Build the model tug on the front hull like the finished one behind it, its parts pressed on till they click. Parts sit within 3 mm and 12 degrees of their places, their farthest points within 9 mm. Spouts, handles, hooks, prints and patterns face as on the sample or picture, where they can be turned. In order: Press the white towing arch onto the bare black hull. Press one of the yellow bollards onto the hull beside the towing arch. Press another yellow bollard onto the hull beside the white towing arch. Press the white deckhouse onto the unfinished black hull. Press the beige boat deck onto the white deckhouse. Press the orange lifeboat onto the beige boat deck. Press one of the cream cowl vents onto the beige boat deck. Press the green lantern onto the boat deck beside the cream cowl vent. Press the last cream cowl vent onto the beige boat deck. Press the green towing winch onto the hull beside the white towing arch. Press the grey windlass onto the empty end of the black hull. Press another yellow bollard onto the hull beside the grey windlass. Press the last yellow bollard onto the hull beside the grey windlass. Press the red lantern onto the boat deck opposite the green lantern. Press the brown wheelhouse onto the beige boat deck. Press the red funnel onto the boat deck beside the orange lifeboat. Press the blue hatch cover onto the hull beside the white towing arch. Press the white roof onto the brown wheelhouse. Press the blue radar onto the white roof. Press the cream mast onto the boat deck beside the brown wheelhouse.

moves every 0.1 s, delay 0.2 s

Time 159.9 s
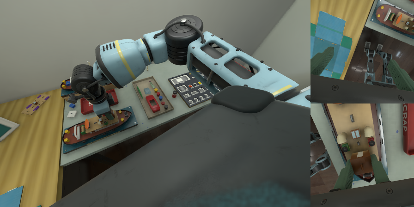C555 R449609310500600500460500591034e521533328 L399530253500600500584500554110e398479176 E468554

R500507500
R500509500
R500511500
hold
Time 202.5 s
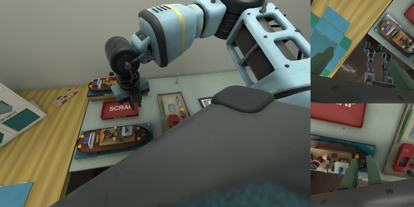C555 R485589313501600499578499563018e557519336 L399530253500600500584500554110e398479176 E468554

R531501534501464500500
R533502533501464500500
R533502532500464500500e537507496
R533502532500464500500e536506493
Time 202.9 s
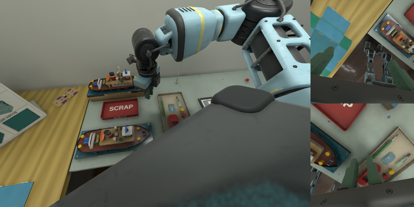C555 R499590328501600500535500594018e574524336 L399530253500600500584500554110e398479177 E468554

R533501532500464500500e533507492
R533501532500464500500e531507491
R532502534500464500500
R529502536500464500500
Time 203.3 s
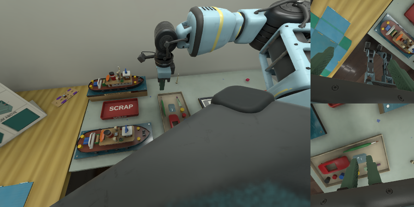C555 R514590342500600499482501598018e590527333 L399530253500600500584500554110e398479176 E468554

R526502538501464499500
R525501539501464499500
R523501540500464500500
R522501541500464500500
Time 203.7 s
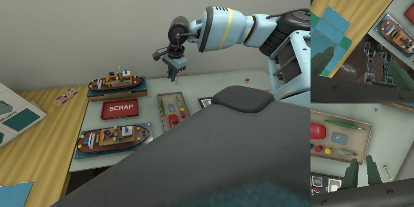C555 R526591358501600499435501576018e597530330 L399530253500600500584500554110e398479177 E468554

R522501543500464500500e498499501
R522503543500466500500
R521513541501473500500
R518526535501481500500
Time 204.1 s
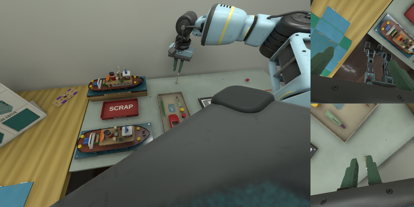C555 R535592376500600498406501533018e596531330 L399530253500600500584500554110e398479176 E468554

R511530521501490499500
R503526507
R499515500
R499505499
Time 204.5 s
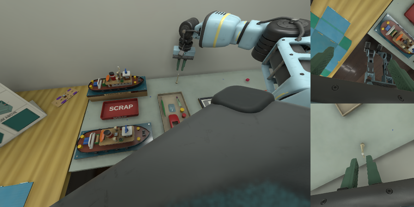C555 R541603386501600499401501516018e593535332 L399530253500600500584500554110e398479176 E468554

hold
hold
R500510500
R500520500
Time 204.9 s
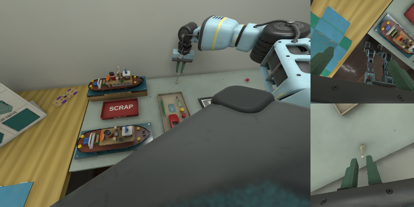C555 R541605386501600499401501516018e593536332 L399530253500600500584500554110e398479176 E468554

R500527500
R500528500
R500522500
R499514500
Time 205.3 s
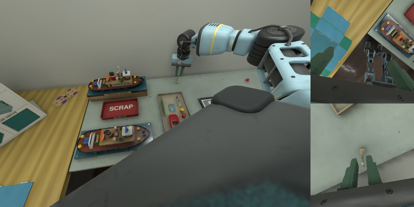C555 R541615386501600499401501516018e592540333 L399530253500600500584500554110e398479176 E468554

R500506500500501501500
hold
R500500500500500500500
R500500500500500500495
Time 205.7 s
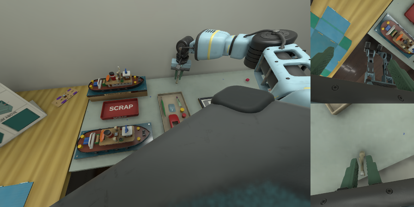C555 R541618386500600499401500517018e592541333 L399530253500600500584500554110e398479177 E468554

hold
R500500500500500500497
hold
R500500499500500500497
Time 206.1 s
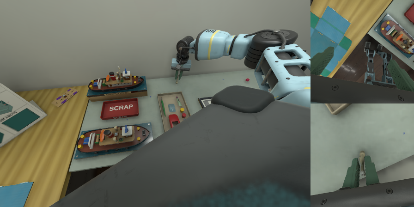C555 R541618386500600499401500517009e592541333 L399530253500600500584500554110e398479176 E468554

hold
hold
hold
R500489501500500500497e499492501
R499477499
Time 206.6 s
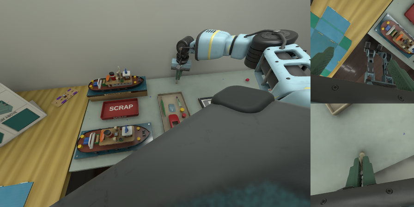C555 R541618385500600499401500517005e592541333 L399530253500600500584500554110e398479177 E468554

R492464491500499500500
R485459480500499500505
R474466467500498500500
R465478455499496500500
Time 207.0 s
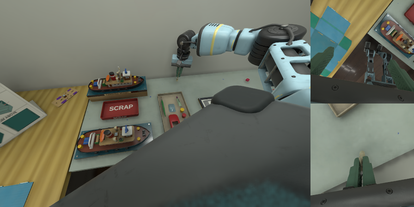C555 R538607383500600499401500516005e594535332 L399530253500600500584500554110e398479176 E468554

R461486450499495499500
R460488449500495500500e488489504
R461488449500495500500
R461487449499495500500
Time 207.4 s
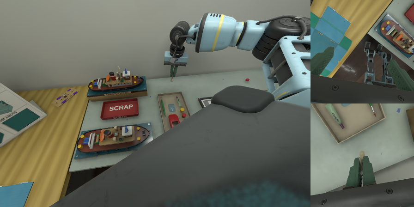C555 R521597361501600500400501509005e592531332 L399530253500600500584500554110e398479176 E468554

R460487449499495500500
R460488449499496500500e469488507
R460488449499496500500
R460487450500495501500
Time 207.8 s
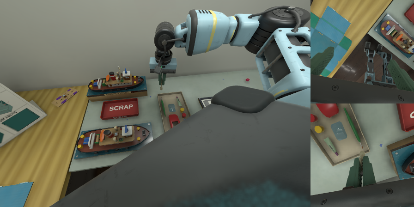C555 R506592342501600500400501503005e580527336 L399530253500600500584500554110e398479176 E468554

R461488450499495500500e455489503
R461487450499495500500e452486500
R461487449500495500500e449487496
R461487450500495501500e447487491
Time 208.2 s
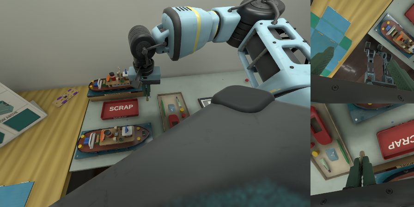C555 R489586320501600499400501496005e560522337 L399530253500600500584500554110e398479177 E468554

R460489449500495501500
R462496451499496500500
R471517463
R482538477500499501500
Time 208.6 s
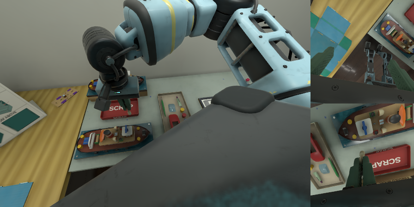C555 R472581298501600500401501489005e536517332 L399530253500600500584500554110e398479176 E468554

R492540490500499501500e484519498
R498530497e492513499
R500516500
hold
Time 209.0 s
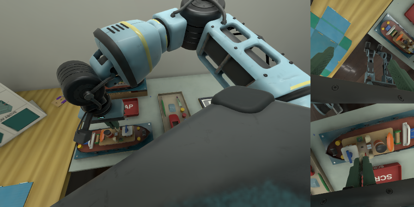C555 R465594289501600500401501487005e527524330 L399530253500600500584500554110e398479176 E468554

R501501501
hold
hold
hold
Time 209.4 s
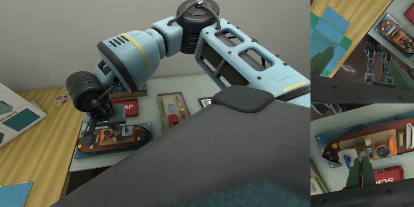C555 R465598289501600499401501487005e527525330 L399530253500600500584500554110e398479177 E468554

R500506500
R501511500
R501511499
R500508500
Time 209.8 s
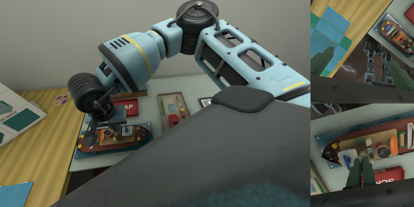C555 R465601289501600499401501487005e527527330 L399530253500600500584500554110e398479177 E468554

R500507500
R500507500
R500508500
R500511500
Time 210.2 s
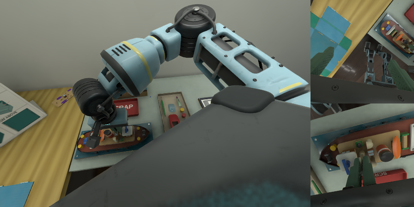C555 R465603289501600500401500487005e527528331 L399530253500600500584500554110e398479177 E468554

hold
hold
R500505501
R501500501
R501499500
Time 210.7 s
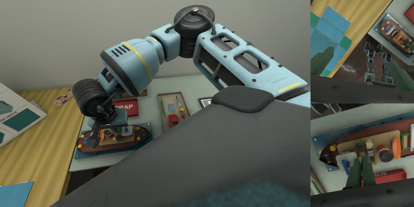C555 R465603289501600500401501487005e526528331 L399530253500600500584500554110e398479177 E468554

R500499500500501499510
R500499500500501499509
R500499500500500500500
hold
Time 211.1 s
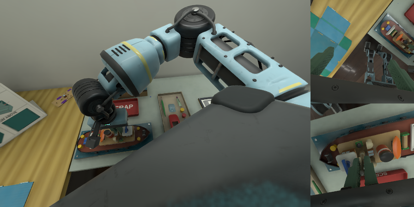C555 R465602289501600499401501487014e526528331 L399530253500600500584500554110e398479177 E468554

R500498500
R500491500
R500482500
R502468500
R506458499e510474499
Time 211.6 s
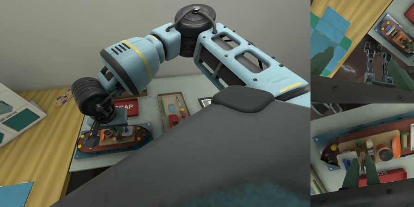C555 R465600289501600499401501487014e527526330 L399530253500600500584500554110e398479176 E468554

R517459494
R527468490500500500540
R526483491500500500540
R519497494500500499540
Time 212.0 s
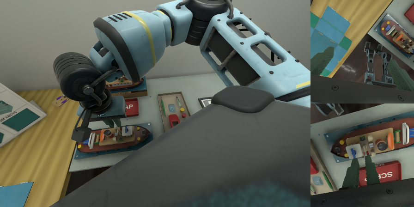C555 R470583287501600499401501487014e534516331 L399530253500600500584500554110e398479177 E468554

R509502497500500499530
R503501499
hold
hold
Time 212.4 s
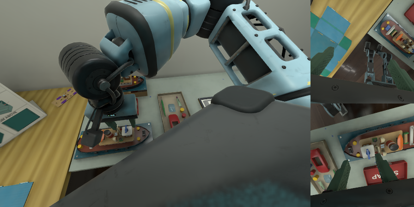C555 R477581285501600500401501487060e537515331 L399530253500600500584500554110e398479176 E468554

hold
hold
hold
hold
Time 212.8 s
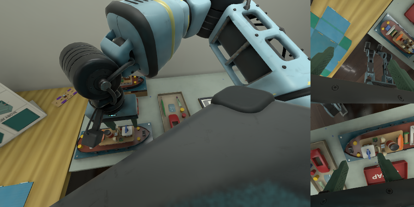C555 R477581285501600500401501487060e537515331 L399530253500600500584500554110e398479176 E468554

hold
hold
hold
hold
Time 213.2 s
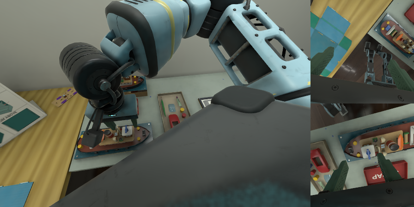C555 R477581285501600500401501487060e537515331 L399530253500600500584500554110e398479176 E468554

done
